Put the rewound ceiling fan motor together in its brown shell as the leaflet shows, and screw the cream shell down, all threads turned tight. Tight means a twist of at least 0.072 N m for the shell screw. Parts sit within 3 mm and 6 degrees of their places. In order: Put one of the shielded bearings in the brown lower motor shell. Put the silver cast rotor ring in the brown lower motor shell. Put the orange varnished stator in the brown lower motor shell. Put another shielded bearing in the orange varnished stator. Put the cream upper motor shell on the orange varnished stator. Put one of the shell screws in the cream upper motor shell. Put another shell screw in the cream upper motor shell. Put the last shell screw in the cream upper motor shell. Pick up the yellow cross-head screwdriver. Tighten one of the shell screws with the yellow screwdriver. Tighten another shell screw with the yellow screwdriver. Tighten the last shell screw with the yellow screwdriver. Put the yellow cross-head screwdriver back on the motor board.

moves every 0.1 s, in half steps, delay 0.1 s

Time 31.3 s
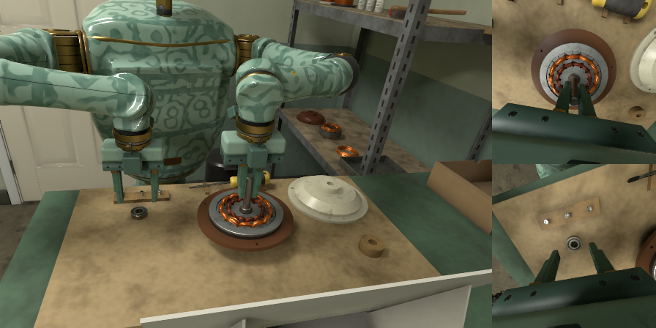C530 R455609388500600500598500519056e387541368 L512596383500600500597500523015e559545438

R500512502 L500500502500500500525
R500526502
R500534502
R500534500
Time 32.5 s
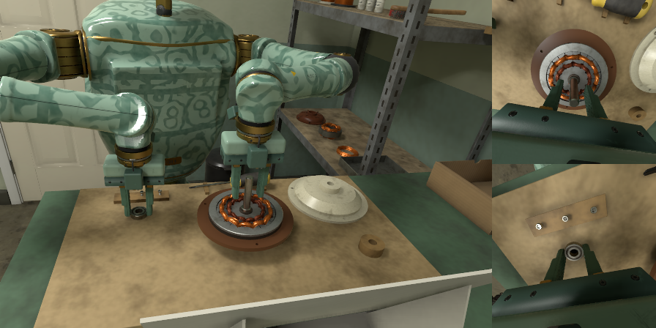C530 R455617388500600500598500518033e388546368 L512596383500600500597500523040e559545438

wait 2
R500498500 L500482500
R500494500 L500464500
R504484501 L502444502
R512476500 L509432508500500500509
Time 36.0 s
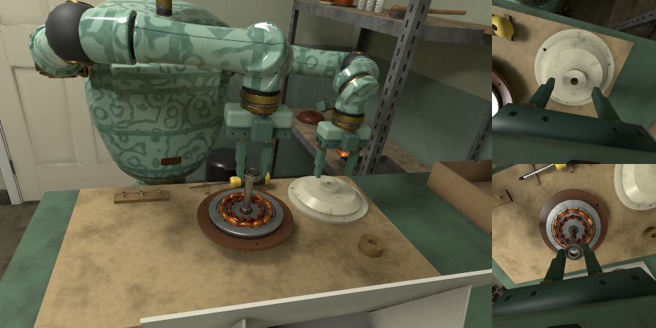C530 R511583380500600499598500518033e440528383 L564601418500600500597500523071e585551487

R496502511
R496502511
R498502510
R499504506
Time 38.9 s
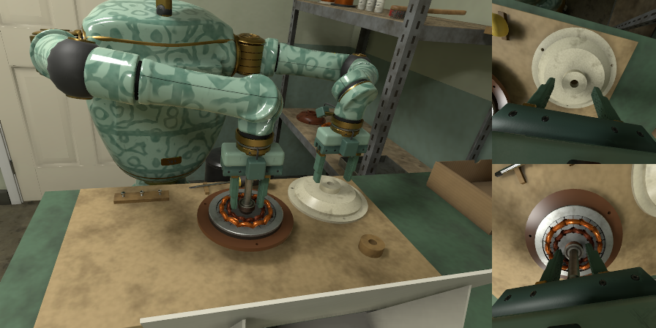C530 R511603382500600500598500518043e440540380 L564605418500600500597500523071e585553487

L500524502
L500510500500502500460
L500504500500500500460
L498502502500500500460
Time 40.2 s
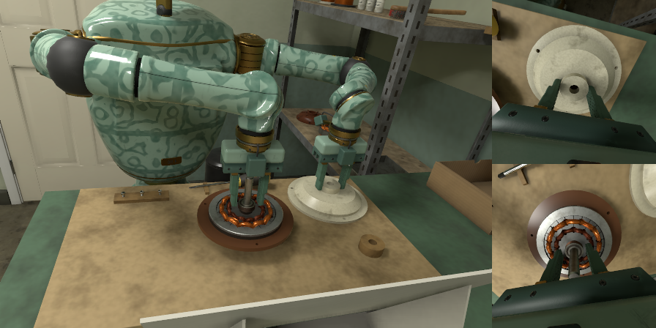C530 R511600383500600500598500518043e440539380 L564609417500600500597500523050e585555487

R496422501 L465438478
R485424503500508500500 L451428467
R470440507500522500493 L442426461
R445466515500544500500 L440426459
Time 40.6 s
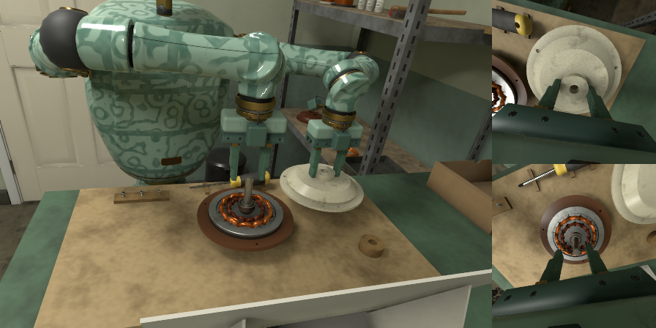C530 R508584383500600500599500511036e436528381 L554594411500600500597500523050e583547476

R421492521500562500495 L440426459
R410512525500570500500e426518460 L438426459498500500500
R408526524502574502495 L438430459
R410532525502576500500 L435440456
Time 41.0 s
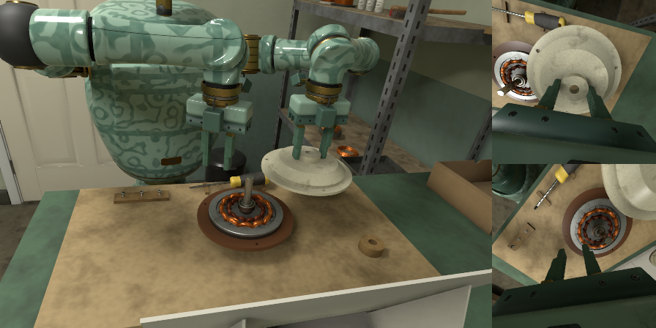C530 R490585388500600499592499460026e420530373 L540579402500600500597500523050e577536463

R410534525502574500500 L431454453
R410534525502574502500 L426474450
R410536525500576502500 L420490447
R411536523500574500500 L422500448
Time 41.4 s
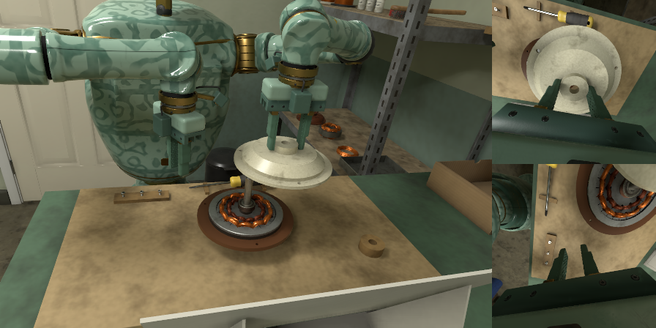C530 R471593394500600499555499417026e404538368 L524573391500600500597500523050e566530448

R408534524502574500497 L427506453e446504440
R410534525502574500497e425548499 L449524469
R412536525500574502500e426550503 L472538485
R421536522500566502500 L489536494
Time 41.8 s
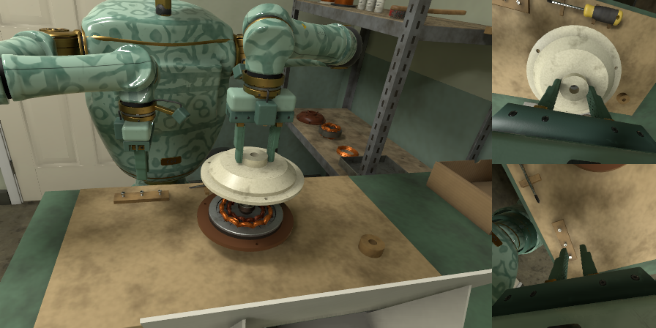C530 R451601399500600499501499400023e386548368 L512578383500600500597500523050e557533438

R434534519502556500500 L498522500
R459528513502536500500 L500508502
R481520507500514502500
R495510503500504502500
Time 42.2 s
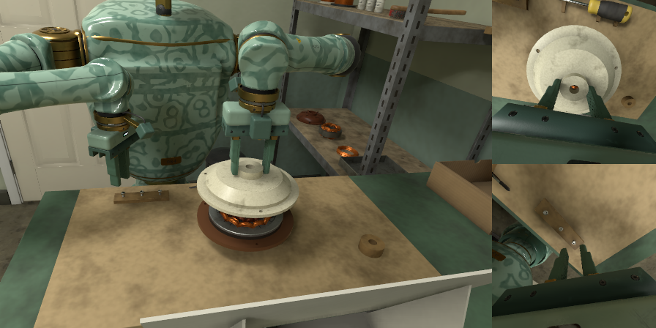C530 R441607402500600500473500404023e377554370 L512582382500600500597500523050e558535438

hold
L500496502
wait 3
L500496502
R500500502 L501496504
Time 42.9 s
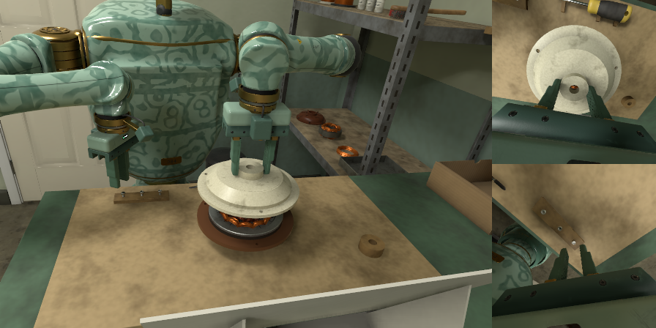C530 R441607402500600500472500404023e377554370 L512582383500600500597500523050e558535438

hold
hold
hold
L498496500
L498500500
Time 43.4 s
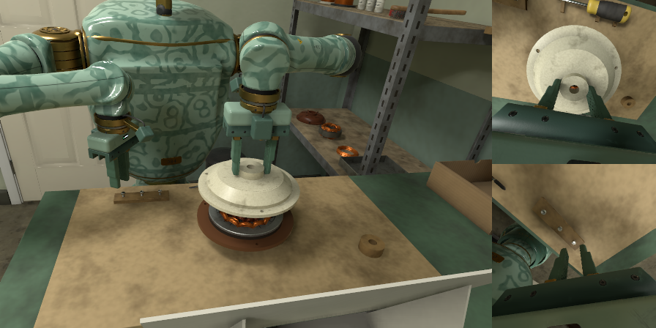C530 R441608402500600500472500404023e377554370 L512582383500600500597500523050e558535438

L500504500
L500506500
L500506502
L500506502
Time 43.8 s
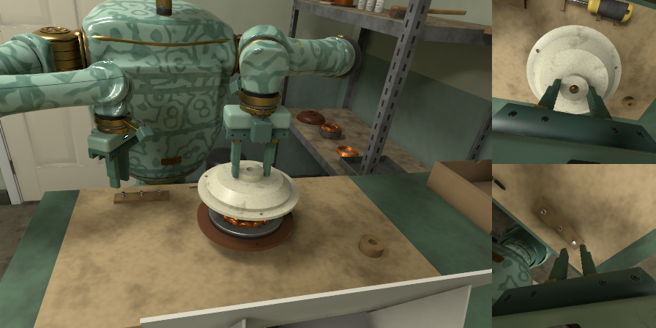C530 R441608402500600500472500404023e377554370 L512584382500600500597500523050e558537438

L500506502
L500506502
L500506502
L498506502
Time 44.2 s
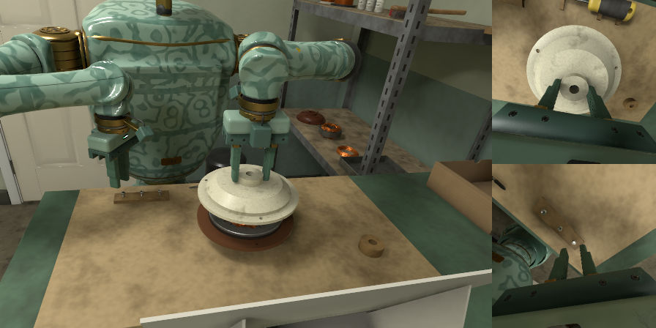C530 R441608402500600500472500404023e377554370 L512586382500600500597500523050e558538438

L498506502
L500508502
L500506502
L500506502
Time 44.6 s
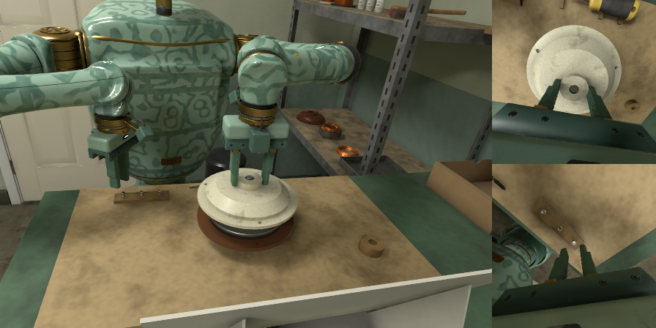C530 R441608402500600500472500404023e377554370 L512588382500600500597500523050e558539438

L498506502
L498506502
L500506502
L500506502
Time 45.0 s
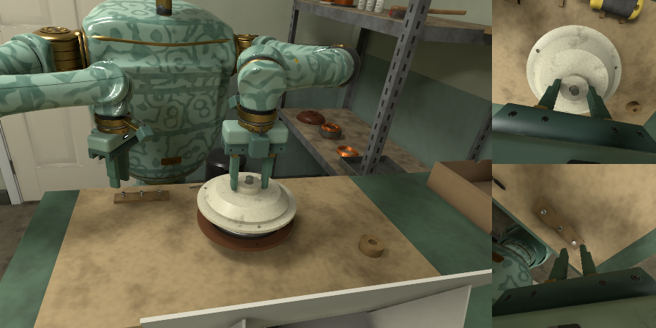C530 R441608402500600500472500404023e377554370 L512591382500600500597500523050e559541438

L500506502
L500506502
L500506502
L500506502
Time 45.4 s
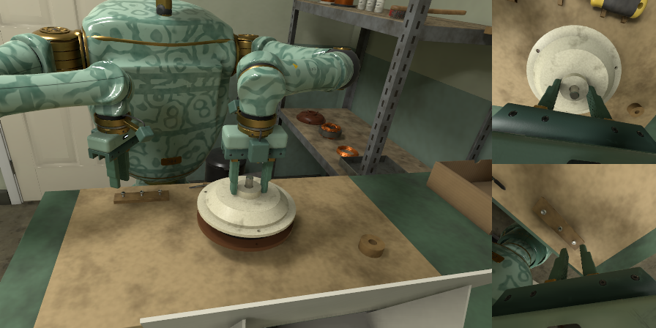C530 R441608402500600500472500404023e377554370 L512593382500600500597500523050e559543438

L500506502
L498508502
L498508502
L500506500
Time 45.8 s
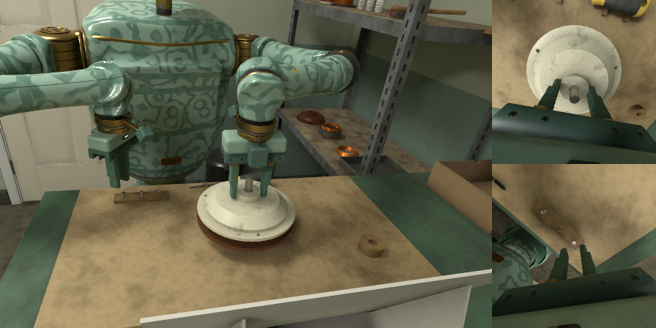C530 R441608402500600500472500404023e377554370 L512596382500600500597500523050e559544437

L500504500
L500506502
L500506502
L500504502
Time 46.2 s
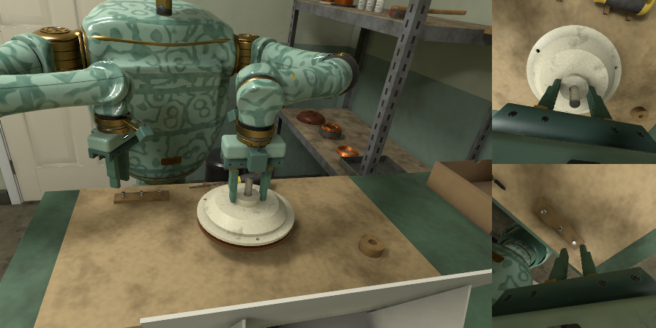C530 R441608402500600500472500404023e377554370 L512598382500600500597500523050e559546437

L500502502
hold
hold
R500510500 L500500502500502500514
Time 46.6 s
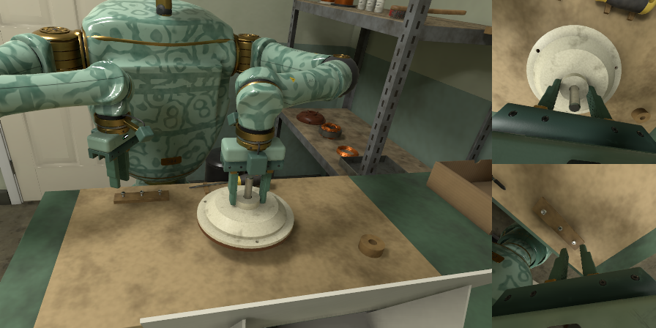C530 R441608402500600500472500404023e377554370 L512599382500600500597500523050e559546437

R500520500 L498498502
R498526500 L500498500500500500500
R498526500 L500498500
R500518500
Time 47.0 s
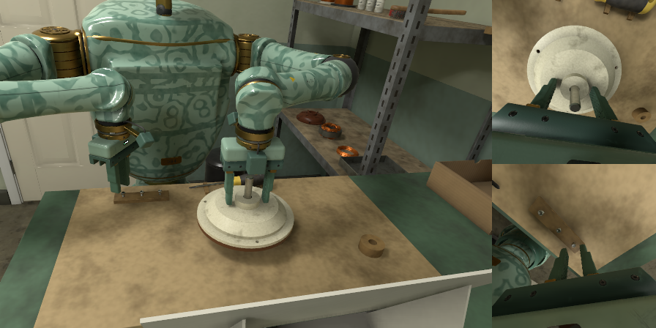C530 R441612401500600500472500404023e377557370 L512599382500600500598500522064e559546437

R500508500500500500477
R500504502
hold
hold
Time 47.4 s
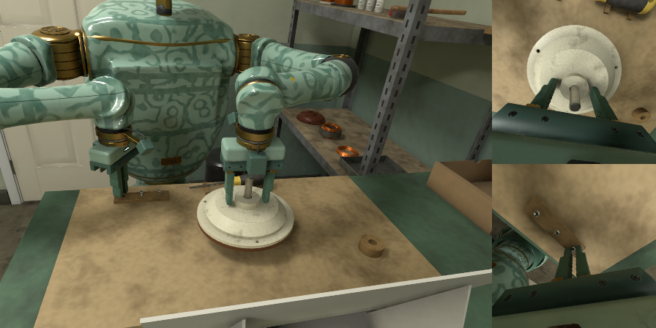C530 R441614401500600500473500404008e377558370 L512599382500600500598500522064e559546437

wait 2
R500492500 L500482502
R504482501 L500462502
R523470496 L500438502
R546462490 L506424501500502500500e497458504
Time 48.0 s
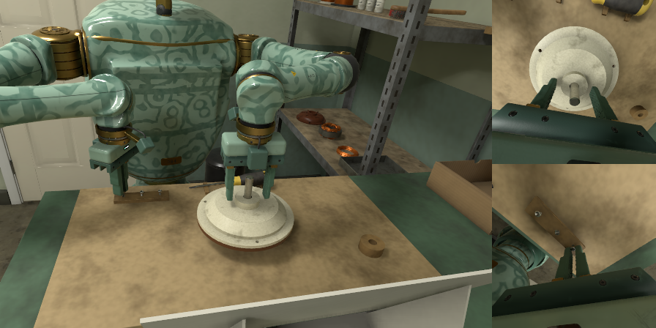C530 R442612401499600500472500404008e379556369 L512593383500600500598500522064e559541438

R570466486 L525432508500514500500
R589470479 L546450516500526500495
R599470479 L569468522500538500500
R599470479 L585480527502548500500
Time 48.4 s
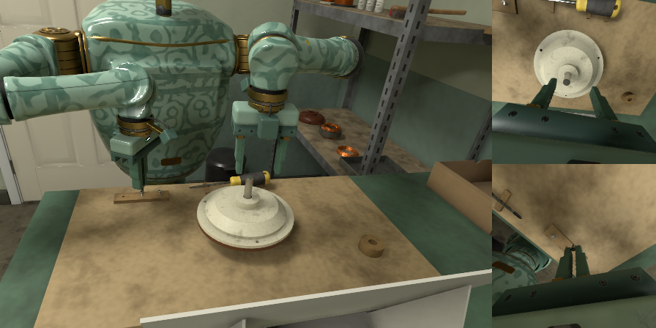C530 R456605397499600501472500404008e392553367 L517581384500600499599500512059e561536441

R598472477498500498500 L590488530502552500500
R596474476 L592488531500552500496
R587480481 L592488533500552498500e538524551
R574490485 L592486533500552498500e531526544
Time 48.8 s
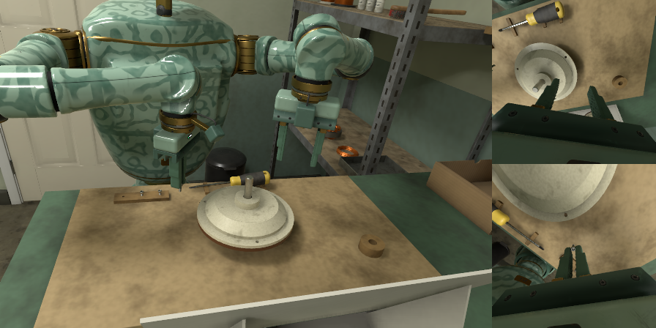C530 R480599391499600501473500404008e415547369 L539577391499600499595501469055e573541455

R545502490 L590486530502552498500e525518541
R519510493 L588488528502552498500e523502545
L588488530500552500500e521490544
L584486529500548500500e517494542
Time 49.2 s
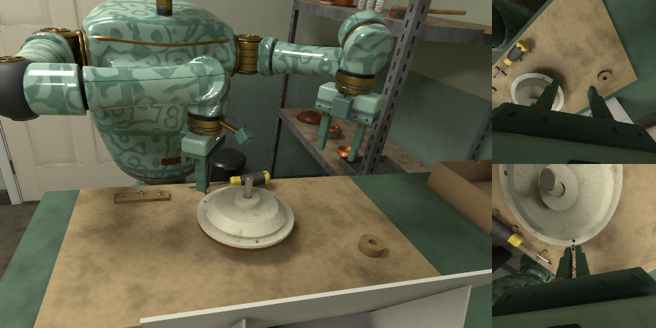C530 R488600389500600500473500404008e420547370 L560574397499600500575500433055e579543465

L567490524500538498500e511496528
L544494516500526498500e507494519
L519496507500512498500e503494509
hold
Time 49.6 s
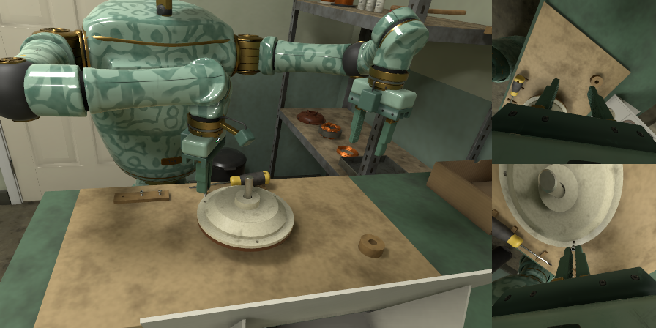C530 R488600389500600500473500404008e420547370 L572573402499600500556500417055e581542469

L500500500500500500500
L500500500
hold
hold
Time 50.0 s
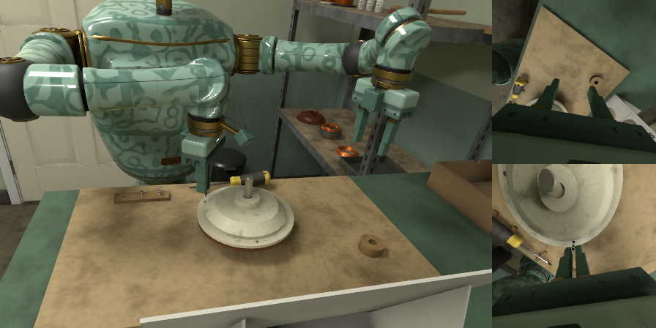C530 R488600389500600500473500404008e420547370 L573573402500600500555500417055e581542470

hold
R500502502499500496500
R500504500496500489500
R500506500496500487500
R500506502497500491500
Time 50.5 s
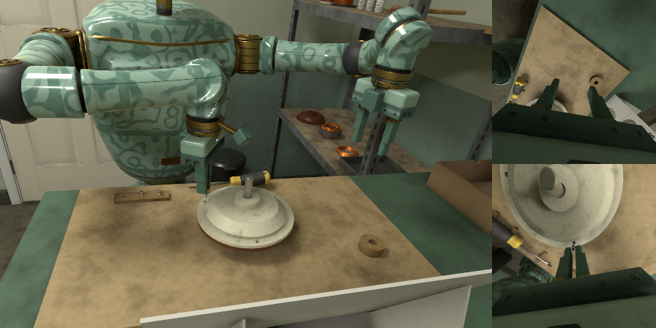C530 R488600389505600498473500404008e417549369 L573573402500600500555500417055e581542470

R500508502499500496500
R500510500
R498508500
R498506500
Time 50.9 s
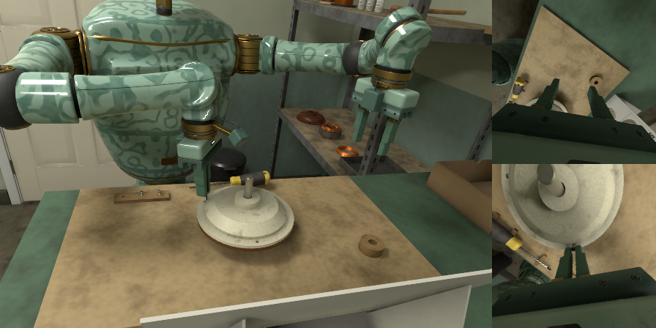C530 R489602389508600498473500404008e416551369 L573573402500600500555500417055e581542470

R500506502
R500508502
R500508500
R498508500
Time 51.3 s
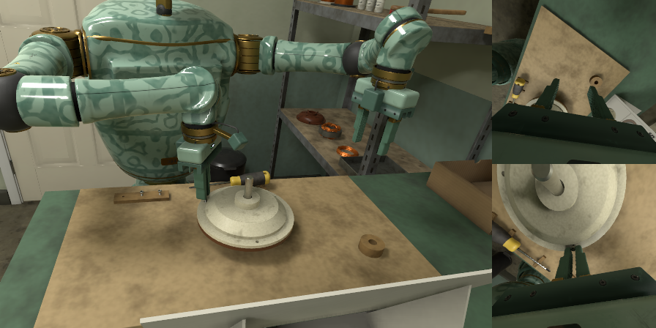C530 R488604389508600498473500404008e416552369 L573573402500600500555500417055e581542470

R498508502
R500508502
R500506500
hold
